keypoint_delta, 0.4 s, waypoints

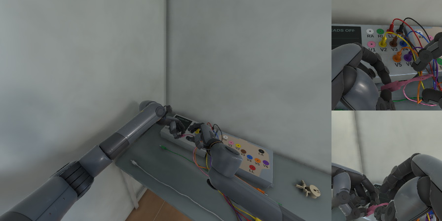R 112 464 433, -55 67 49, 39 -32 86, 23, tips 17 27 124, 25 66 124, 6 66 125, -13 40 66. L 76 516 462, 47 71 -53, -44 -33 -84, 0, tips 17 -34 107, 25 -57 109, 6 -45 64, -14 -43 56. Base. Camera 667, 0 61 80, 100 0 0

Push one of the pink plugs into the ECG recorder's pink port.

R486529519492494495487499488t500503500i500498501m500497500r500500500 L499500500498499496502502504t502492496i499508495m500500501r500500500 B500500500
